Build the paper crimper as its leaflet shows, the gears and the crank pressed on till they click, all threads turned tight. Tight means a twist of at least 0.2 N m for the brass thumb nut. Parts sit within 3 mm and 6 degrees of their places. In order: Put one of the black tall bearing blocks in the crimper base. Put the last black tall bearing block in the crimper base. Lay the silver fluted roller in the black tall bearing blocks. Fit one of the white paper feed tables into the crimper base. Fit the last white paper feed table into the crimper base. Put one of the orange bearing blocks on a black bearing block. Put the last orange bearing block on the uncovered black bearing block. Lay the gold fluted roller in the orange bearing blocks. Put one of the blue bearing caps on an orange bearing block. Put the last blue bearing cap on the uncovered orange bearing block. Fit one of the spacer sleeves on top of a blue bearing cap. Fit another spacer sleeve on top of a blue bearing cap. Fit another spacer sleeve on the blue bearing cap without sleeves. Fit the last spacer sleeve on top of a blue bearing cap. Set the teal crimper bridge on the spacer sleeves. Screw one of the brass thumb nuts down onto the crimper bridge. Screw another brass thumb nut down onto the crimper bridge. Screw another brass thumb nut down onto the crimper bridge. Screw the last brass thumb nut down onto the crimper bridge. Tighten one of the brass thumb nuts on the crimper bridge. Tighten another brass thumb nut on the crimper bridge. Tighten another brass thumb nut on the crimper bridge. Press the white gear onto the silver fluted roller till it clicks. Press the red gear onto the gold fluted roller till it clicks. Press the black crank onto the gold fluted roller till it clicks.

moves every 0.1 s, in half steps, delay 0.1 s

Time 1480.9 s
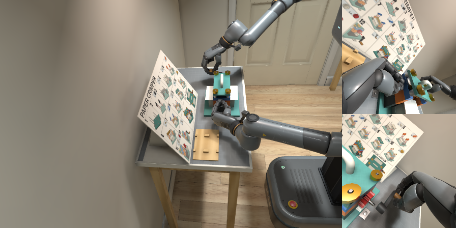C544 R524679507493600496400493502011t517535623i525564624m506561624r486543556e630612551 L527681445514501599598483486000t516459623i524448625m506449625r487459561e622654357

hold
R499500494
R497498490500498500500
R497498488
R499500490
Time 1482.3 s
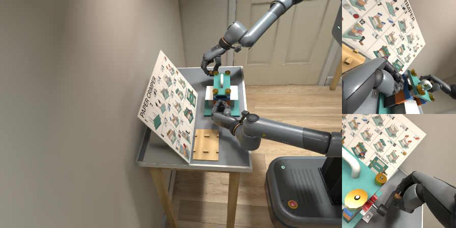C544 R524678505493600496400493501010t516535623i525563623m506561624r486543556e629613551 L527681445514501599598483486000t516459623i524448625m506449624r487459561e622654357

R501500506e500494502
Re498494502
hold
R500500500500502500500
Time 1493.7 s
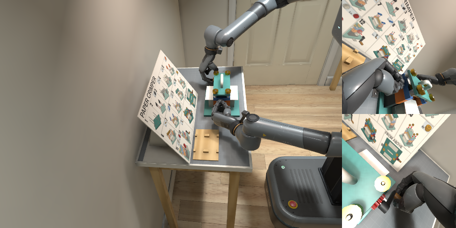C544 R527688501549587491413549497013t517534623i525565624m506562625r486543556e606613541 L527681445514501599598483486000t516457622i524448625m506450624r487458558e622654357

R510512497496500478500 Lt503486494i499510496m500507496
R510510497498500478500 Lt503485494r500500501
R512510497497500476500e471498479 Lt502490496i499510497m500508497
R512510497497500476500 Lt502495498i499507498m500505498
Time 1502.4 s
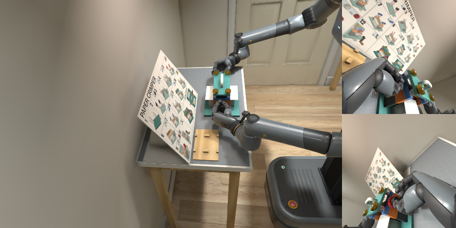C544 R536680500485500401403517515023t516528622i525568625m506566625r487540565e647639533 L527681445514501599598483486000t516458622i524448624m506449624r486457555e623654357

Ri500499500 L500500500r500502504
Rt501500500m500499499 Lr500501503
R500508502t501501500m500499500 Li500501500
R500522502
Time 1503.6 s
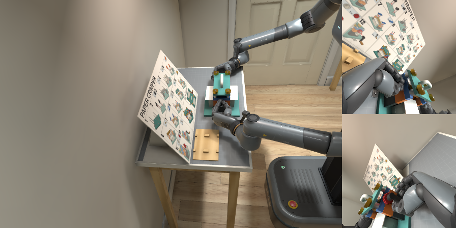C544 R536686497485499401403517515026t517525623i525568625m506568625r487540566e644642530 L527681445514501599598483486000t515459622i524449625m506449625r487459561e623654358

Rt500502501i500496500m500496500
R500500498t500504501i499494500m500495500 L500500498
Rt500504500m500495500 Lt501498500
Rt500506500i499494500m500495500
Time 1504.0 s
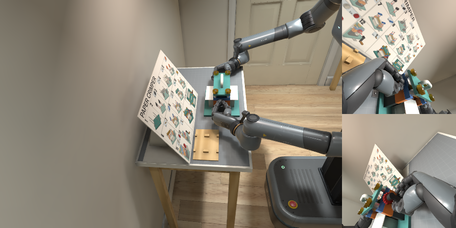C544 R536686497485499401403517515022t517526624i525565625m506565625r487540566e644642530 L527681445514501599598483486000t515459622i524448625m506449624r487459561e623654358

Rt500506500i499494500m500495500
Rt500505500i499494500m500495500 Lm500502499
Rt500505500i499493500m500494500
Rt500500499i499493499m500500499
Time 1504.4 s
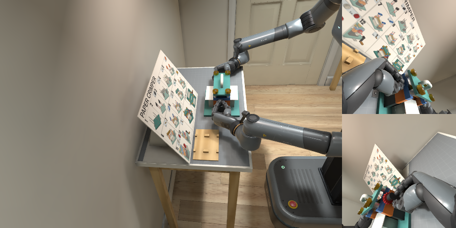C544 R536686497485499401403517515010t517532624i524557625m506559625r487540566e644642530 L527681445514501599598483486000t516459623i524448625m506449624r487459561e623654358

Rt501506498i500497498m500498498
Rt501511497i500497498m500497498r500501498
Rt501514496i500496498m500495498r500500497
R501500506
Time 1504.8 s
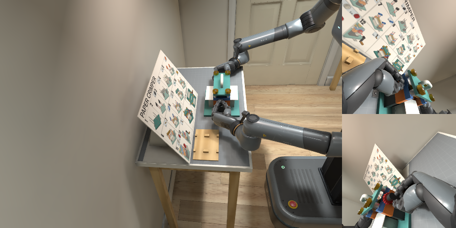C544 R536686497485499401403517515008t517532624i524556625m506558624r487540565e644642530 L527681445514501599598483486000t516459623i524448625m506449624r487459561e623654358

R501502508r500500497
R501502508i500494498r500500497
Rt501511497
Rr500500497
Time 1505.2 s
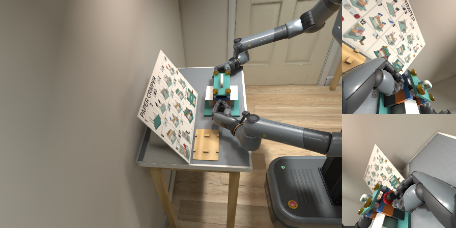C544 R536686498485499401403517515008t516533624i524557625m506558624r487540562e644642530 L527681444514501599598483486000t516459623i524448625m506449624r487459561e623654358

hold
Rt501508498i500496499m500496499
Rt500502500i500499500m500499500r500500501 Lt500504500i500497500m500496500r500501502
Rt500499500i500501500m500501500r500500502 Lt500513501i501486502m500487501r500501504
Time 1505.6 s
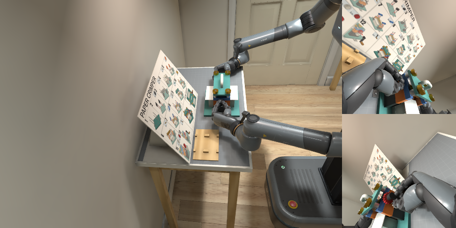C544 R536686498485499401403517515008t516533624i524557625m506559625r487540559e644642530 L527681445514501599598483486000t516459623i524448625m506449624r487459561e623654358

Rt500499500i500501500m500502500 Lt500518500i502483501m500484500r500501505
Rt500498499i500502499m500502499 Lt500515500i501485500m500485500
Rt500498500i500503500m500503500
Rt500494500i501508500m500506500r500500501 Lt501503500i500497499
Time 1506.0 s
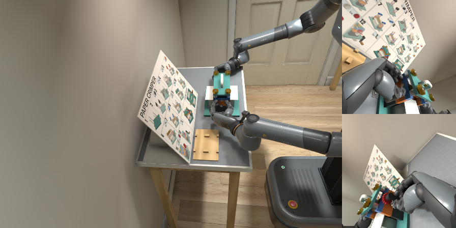C544 R536686499485499401403517515013t516530624i525559625m506561624r487540561e644642530 L527681445514501599598483486028t516476623i526431625m506432624r487460566e623654358

R500498498i501510500m500507500r500500503
Rr500500504
Rr500500504
Ri500501500
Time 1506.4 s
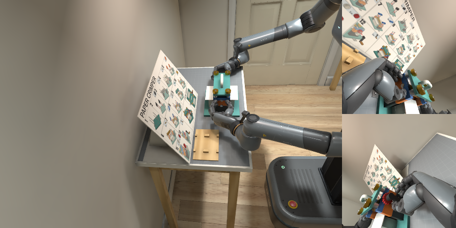C544 R536686498485499401403517515026t516525624i525568625m506567624r487540564e644642530 L527681445514501599598483486030t517477623i526430625m506430625r487460566e623654358

hold
R500500504r500500501 L499498494
R502500522 L497488472
R505498544 L492474451
R502496558 L492454445
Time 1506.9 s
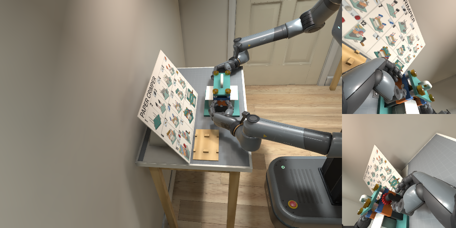C544 R536686500485499401403517515026t516525624i525568625m506568624r487540567e644641530 L527680442514501599598483486030t517477623i526430625m506430625r487460566e623653356

R497494565 L492440451
R488488572 L494442462
R482486572 L497456472
R481486563 L498476486
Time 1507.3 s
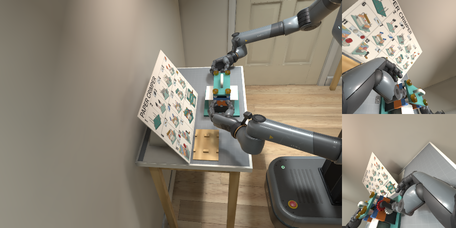C544 R535684516485499401403517515026t516525624i525568625m506568624r487540567e638639533 L525667431514501599598483487030t517477623i526430625m506430625r487460566e625650346

R485488546
R493492525
R499498506
hold
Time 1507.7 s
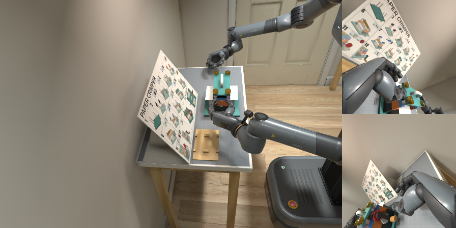C544 R532682524485499401403517515026t516525624i525568625m506568624r487540567e633637534 L525666430514501599598483486030t517477623i526430625m506430625r487460566e625650345

hold
hold
hold
R498500498 L500500498
hold
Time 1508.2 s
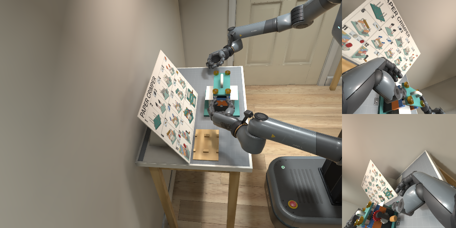C544 R532682524485499401403517515026t516525624i525568625m506568624r487540567e633637534 L525666430514501599598483486030t517477623i526430625m506430625r487460566e625650346

R500500498
hold
hold
R500500500
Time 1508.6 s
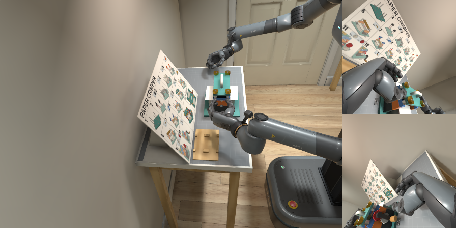C544 R532682524485499401403517515026t516525624i525568625m506568624r487540567e633637534 L525666430514501599598483486030t517477623i526430625m506430625r487460566e625650345

hold
hold
hold
R500500500
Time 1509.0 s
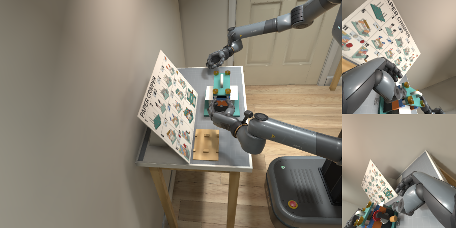C544 R532682524485499401403517515026t516525624i525568625m506568624r487540567e633637534 L525666430514501599598483486030t517477623i526430625m506430625r487460566e625650345

done
